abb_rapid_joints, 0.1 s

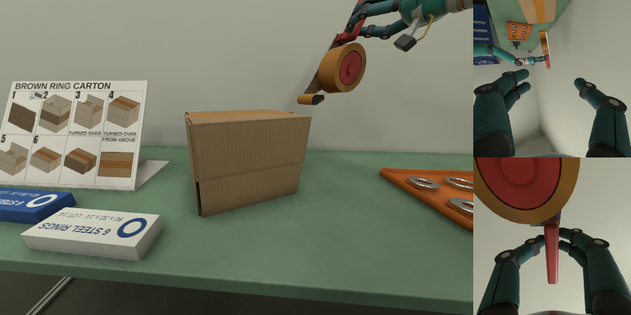R joints 35 61 3 107 50 -39 -50, 617 -359 377, 97 24 -2, -22 90 38, 15, tips 0 -17 145, 12 16 146, -12 15 146. L joints 88 70 -24 75 -54 83 49, 498 209 547, 30 -87 -40, 95 23 21, 71, tips 0 45 146, 12 -43 146, -12 -43 146. Torso joints 487. Base. Head -8 22. Camera 200 -13 232, 92 -13 -38, -14 -99 0
T_ROB_R: MoveAbsJ [34.8,60.6,2.9,106.9,49.8,-38.8,-49.7], vmax, fine, tool0;
T_ROB_R: g_MoveTo 15.3;
T_ROB_R: Set_thumb [0.0,-17.1,145.0];
T_ROB_R: Set_index [11.5,15.7,145.5];
T_ROB_R: Set_middle [-11.5,15.0,145.7];
T_ROB_L: MoveAbsJ [88.1,70.0,-23.6,74.8,-54.0,83.4,49.2], vmax, fine, tool0;
T_ROB_L: g_MoveTo 70.6;
T_ROB_L: Set_thumb [0.0,44.6,146.0];
T_ROB_L: Set_index [11.5,-43.5,146.3];
T_ROB_L: Set_middle [-11.5,-42.7,146.3];
Set_torso [487.2];
Set_base [0.0,0.0,0.0];
Set_head [-7.9,22.0];

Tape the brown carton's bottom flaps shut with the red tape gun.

T_ROB_R: MoveAbsJ [29.9,57.3,4.4,104.1,52.8,-33.7,-50.8], vmax, fine, tool0;
T_ROB_R: g_MoveTo 0.5;
T_ROB_R: Set_thumb [0.0,12.6,129.0];
T_ROB_R: Set_index [11.5,-11.6,131.6];
T_ROB_R: Set_middle [-11.5,-9.6,133.2];
T_ROB_L: MoveAbsJ [88.1,70.1,-23.6,74.9,-53.9,83.4,49.2], vmax, fine, tool0;
T_ROB_L: g_MoveTo 70.7;
T_ROB_L: Set_thumb [0.0,44.3,146.0];
T_ROB_L: Set_index [11.5,-43.6,146.2];
T_ROB_L: Set_middle [-11.5,-43.0,146.3];
